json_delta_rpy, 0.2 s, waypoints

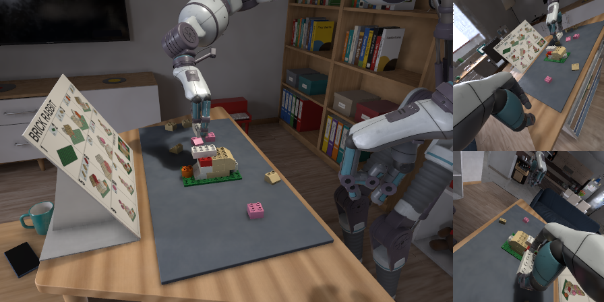R 667 -145 118, -1 1 -100, 2 100 1, 37, tips 21 19 153, 21 96 154, 9 56 79. L 509 347 179, 0 0 -100, -85 53 0, 4, tips 22 -40 153, 24 -75 155, 9 -54 93. Camera 864 662 471, -29 -84 -47, -95 32 1

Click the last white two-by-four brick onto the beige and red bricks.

{"right": {"position": {"x": -2.8, "y": 53.5, "z": 10.0}, "rotation": {"roll": 0.6, "pitch": -0.3, "yaw": 0.9}, "grip": 0.17, "thumb": {"thumb_x": 2.4, "thumb_y": 31.3, "thumb_z": -6.2}, "index": {"index_x": 4.2, "index_y": -30.2, "index_z": -6.2}, "middle": {"middle_x": 0.0, "middle_y": 0.0, "middle_z": -0.1}}, "left": {"position": {"x": 0.9, "y": -0.2, "z": 0.0}, "rotation": {"roll": 0.1, "pitch": 0.0, "yaw": -0.1}, "grip": 0.02, "thumb": {"thumb_x": -0.7, "thumb_y": -0.3, "thumb_z": 0.1}, "index": {"index_x": -0.1, "index_y": -0.2, "index_z": 0.2}, "middle": {"middle_x": 0.0, "middle_y": 0.0, "middle_z": 0.1}}}
